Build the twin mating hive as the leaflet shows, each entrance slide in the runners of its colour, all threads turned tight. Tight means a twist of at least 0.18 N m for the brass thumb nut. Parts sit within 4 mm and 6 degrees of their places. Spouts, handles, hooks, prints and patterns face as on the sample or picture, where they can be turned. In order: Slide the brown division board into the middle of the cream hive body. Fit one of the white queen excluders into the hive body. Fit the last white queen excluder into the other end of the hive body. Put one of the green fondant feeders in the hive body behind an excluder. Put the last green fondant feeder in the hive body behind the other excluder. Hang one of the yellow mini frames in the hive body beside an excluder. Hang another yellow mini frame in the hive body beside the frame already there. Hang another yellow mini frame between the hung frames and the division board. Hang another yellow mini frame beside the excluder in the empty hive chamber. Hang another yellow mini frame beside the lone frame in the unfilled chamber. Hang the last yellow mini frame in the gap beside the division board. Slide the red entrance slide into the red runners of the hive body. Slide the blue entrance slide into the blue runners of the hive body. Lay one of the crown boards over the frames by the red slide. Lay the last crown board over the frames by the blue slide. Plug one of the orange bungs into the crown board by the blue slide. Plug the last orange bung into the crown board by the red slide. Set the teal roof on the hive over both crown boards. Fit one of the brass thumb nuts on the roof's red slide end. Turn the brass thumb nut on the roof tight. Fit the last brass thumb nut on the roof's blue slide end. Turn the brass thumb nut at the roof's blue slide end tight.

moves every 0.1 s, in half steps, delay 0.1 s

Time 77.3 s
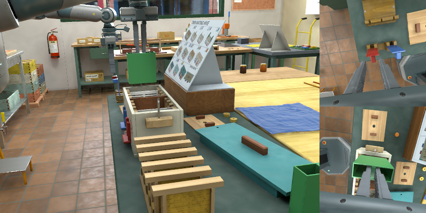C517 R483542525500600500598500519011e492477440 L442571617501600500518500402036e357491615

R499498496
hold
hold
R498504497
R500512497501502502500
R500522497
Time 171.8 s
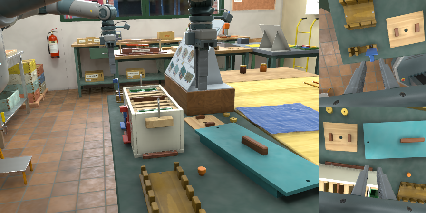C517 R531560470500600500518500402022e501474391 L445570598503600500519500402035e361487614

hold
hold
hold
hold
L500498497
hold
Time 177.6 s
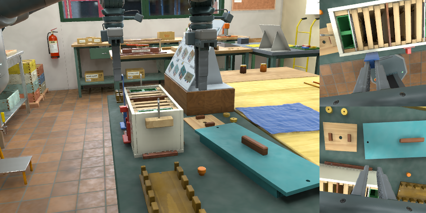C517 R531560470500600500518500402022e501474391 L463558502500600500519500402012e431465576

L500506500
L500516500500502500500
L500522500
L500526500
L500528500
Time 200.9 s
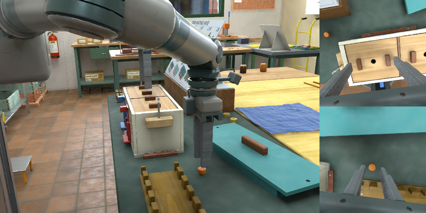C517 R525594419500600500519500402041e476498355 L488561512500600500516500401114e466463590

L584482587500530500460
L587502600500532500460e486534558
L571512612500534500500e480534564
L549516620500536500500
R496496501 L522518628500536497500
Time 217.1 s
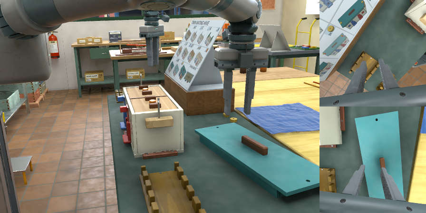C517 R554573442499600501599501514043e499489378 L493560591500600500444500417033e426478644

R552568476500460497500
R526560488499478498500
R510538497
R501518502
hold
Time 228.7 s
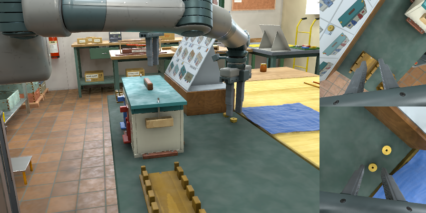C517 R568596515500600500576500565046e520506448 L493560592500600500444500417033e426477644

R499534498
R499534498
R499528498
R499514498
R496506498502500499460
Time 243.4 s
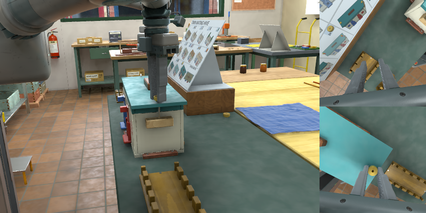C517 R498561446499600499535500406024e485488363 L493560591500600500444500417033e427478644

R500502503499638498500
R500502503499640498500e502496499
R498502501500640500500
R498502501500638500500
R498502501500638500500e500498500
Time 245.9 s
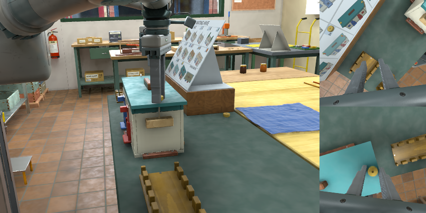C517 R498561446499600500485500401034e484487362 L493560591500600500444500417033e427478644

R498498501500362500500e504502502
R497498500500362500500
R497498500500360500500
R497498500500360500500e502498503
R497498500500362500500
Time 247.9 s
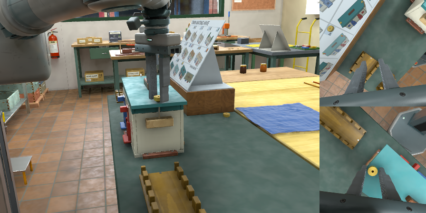C517 R498561446500600501425499566034e484490362 L493560591500600500444500417033e427478644

hold
hold
R498498501502498499466
hold
hold
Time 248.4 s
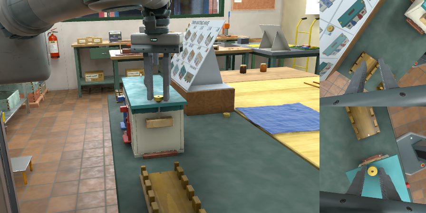C517 R498561446500600501405499530034e484490362 L493560591500600500444500417033e427478644

R497498500
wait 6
R496498501
hold
hold
R496498501498546501500
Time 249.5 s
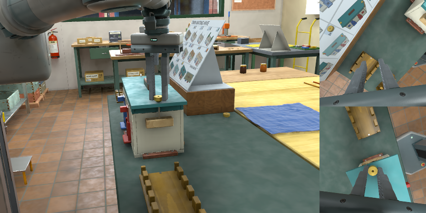C517 R498561446500600501405499531024e484490362 L493560591500600500444500417033e427478644

R496498501498592501500e506492508
R496498501500628500500
R496498501500636500500
R496498501500638500500
R496498501500640500500e505498504
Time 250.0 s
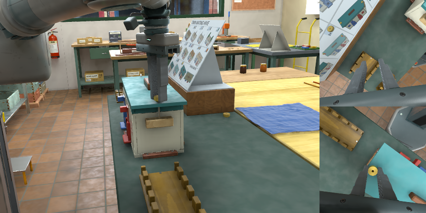C517 R499561446501600501458500591024e484490362 L493560591500600500444500417033e426478644

R496500501500640500500
R494500502500640500500e506490508
R494500502501640502500
R494500502501640502500
R495500504501640502500
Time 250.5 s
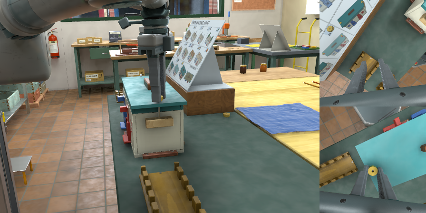C517 R499561446501600500547500588024e484489362 L493560591500600500444500417033e427478644

R495500504501640502500e506496508
R495500504500640500500
R495500504500640500500
R495500504500640500500e504498502
R495500504502640499500
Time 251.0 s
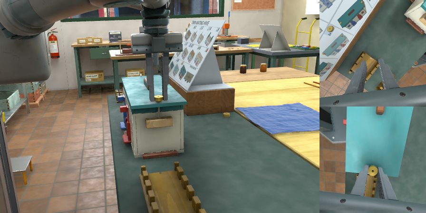C517 R498561445500600499600500494024e485488363 L493560591500600500444500417033e427478644

R496500505502640499500e502494503
R498500504502640499500
R498500504502640499500
R498500504502640499500e500500500
R498500504500640500500
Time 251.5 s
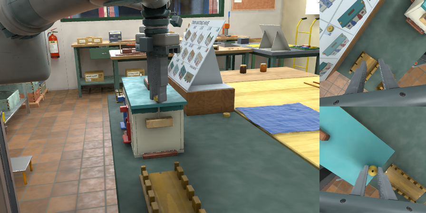C517 R498561446499600499546500411024e485488363 L493560591500600500444500417033e427478644

R498502504500640500500e502496503
R498502504500640500500
R498502504500640500500e500494500
R498502501500640500500
R498502501499640498500
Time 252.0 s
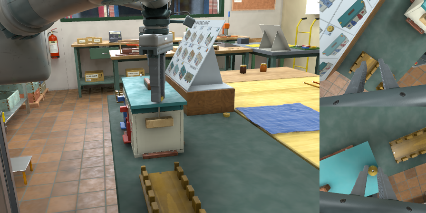C517 R498561446499600500456500410024e484488362 L493560591500600500444500417033e427478644

R498502501499640498500e502496503
R498502501500632500500
R498502501500594500500
R497502502500550500500
hold
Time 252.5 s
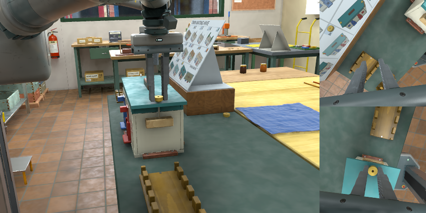C517 R498561446500600500402500478024e484487362 L493560591500600500444500417033e427478644

hold
hold
R497502502500500500510
hold
R497500500500492500500
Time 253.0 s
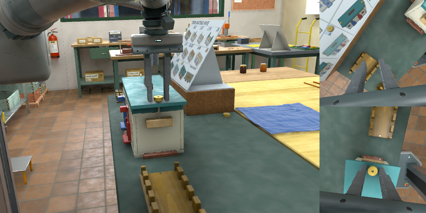C517 R498561446500600500402500482034e484487362 L493560591500600500444500417033e427478644

R497498500500454500500
R497496500500410500500
R497496500500378500500e504500502
R498498501500366500500
R498498501500362500500e504494502
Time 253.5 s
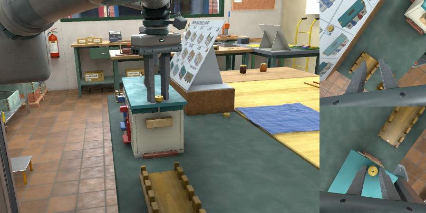C517 R498561446499600500431499428034e484487363 L493560591500600500444500417033e427478644

R498498501500360500500
R497496500500360500500
R497498500500362500500
R497498500500362500500e503500500
R499498498500362500500
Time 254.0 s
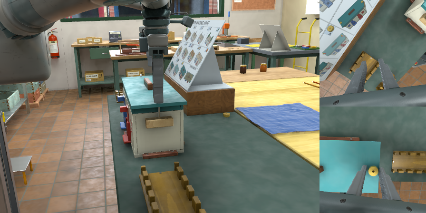C517 R498561446499600499516499401034e485488363 L493560591500600500444500417033e427478644

R497498500500362500500
R497498500501362502500e502504503
R497498500501362502500
R498496501500362500500e502496503
R498496501502360499500
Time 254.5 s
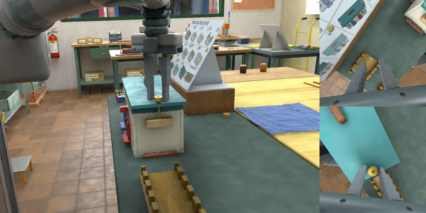C517 R498561446500600499596500473034e485488363 L493560591500600500444500417033e427478644

R498498501500360500500
R497498500500362500500
R497498500500362500500e501500502
R498498501500362500500
R498498501500362500500
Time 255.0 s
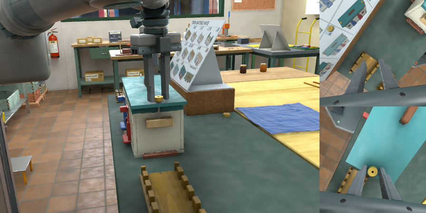C517 R498561446501600500572500569034e484489362 L493560591500600500444500417033e427478644

R498498501500362500500
R497498500500362500500e500502500
R497498500500360500500
R497496500500360500500
R497496502500362500500e503500500
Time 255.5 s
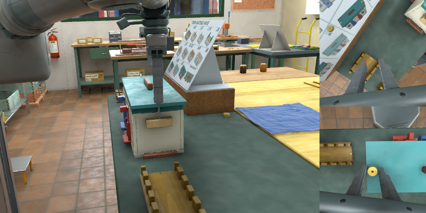C517 R498561446501600500487500599034e484489362 L493560591500600500444500417033e427478644

R497496502500362500500
R497498502500362500500
R497498500500368500500e504500505
R497500500500408500500
R497498500500452500500
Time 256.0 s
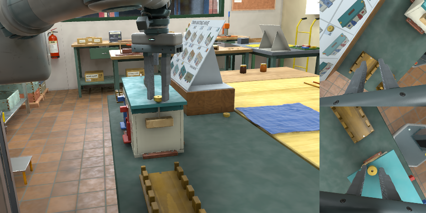C517 R498561446499600501409499542034e484490362 L493560591500600500444500417033e427478644

hold
R498498501499496498466
hold
hold
hold
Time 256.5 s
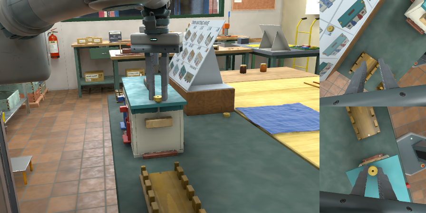C517 R498561446500600500405500530024e484490362 L493560591500600500444500417033e427478644

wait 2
R498498501502546499500
R498498501502592499500
R498498501500628500500e502496503
R498498501500636500500
R498498501500638500500
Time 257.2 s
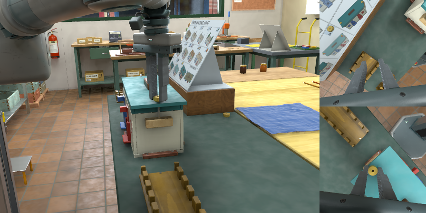C517 R498561446500600501432500573024e484490362 L493560591500600500444500417033e427478644

R497498502500640500500
R497500502500640500500e505494506
R497500502500640500500
R497500502500638500500
R497500502500638500500
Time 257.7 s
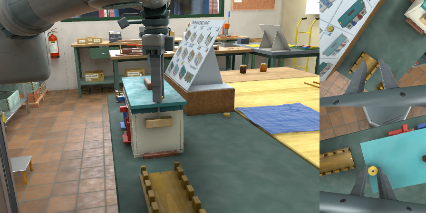C517 R498561446500600500529500596024e484489362 L493560591500600500444500417033e427478644

R497500502500638500500e505496506
R497500502500638500500
R497500502500638500500
R498500504500640500500e506494508
R498500504500640500500
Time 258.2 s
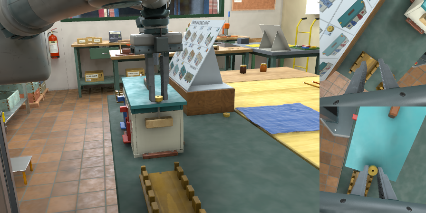C517 R498561445500600499599500514024e485489362 L493560591500600500444500417033e427478644

R498500504500640500500
R498500504500638500500e504496505
R498500504500638500500
R498500504500638500500
R498500504500638497500e501498502
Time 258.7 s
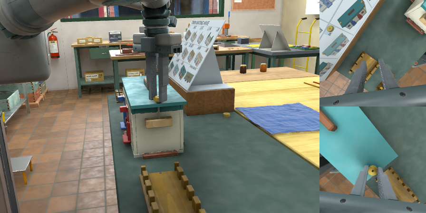C517 R498561446499600499563500422024e485488363 L493560591500600500444500417033e427478644

R500500503500638497500
R500502503499638498500
R500502503500640500500e501498502
R500502503500640500500
R500502503500640500500
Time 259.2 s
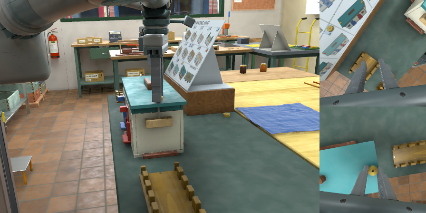C517 R498561446499600500465500406024e484487362 L493560591500600500444500417033e427478644

R500502503500638500500e500494500
R500502503499638498500
R498502501499630498500
R498502501500592500500
R498502501500548500500
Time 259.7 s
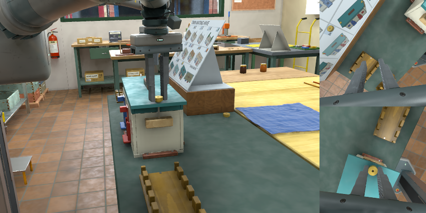C517 R498561446500600500405500469024e484487362 L493560591500600500444500417033e427478644

R498502501500516500500
hold
hold
R498502501500500500510
hold
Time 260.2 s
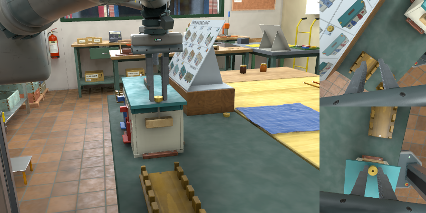C517 R498561446500600500402500482029e484487362 L493560591500600500444500417033e427478644

hold
R497498500500498500500
R497496500500490500500
R497496500500454500500
R497498500500410500500e504496505
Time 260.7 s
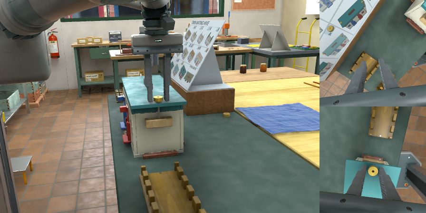C517 R498561446500600500402500479034e484487362 L493560591500600500444500417033e427478644

R497498500500376500500
R497498500500364500500
R497498500500362500500
R497498500500362500500e504500502
R498498501500362500500
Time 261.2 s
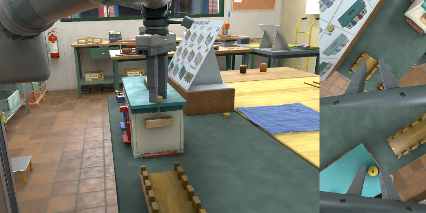C517 R498561446499600500466499406034e484488363 L493560591500600500444500417033e426478644

R498498501500362500500
R498498501500360500500e505500504
R497498500500360500500
R497496500500360500500
R497498500500362500500e502502499
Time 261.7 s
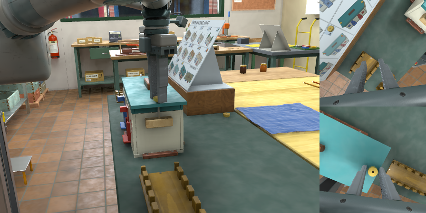C517 R498561446500600499564499423034e485488363 L493560591500600500444500417033e427478644

R497498500501362502500
R498498501501362502500
R498498501500362500500e502498503
R498498501500362500500
R496496501500362500500
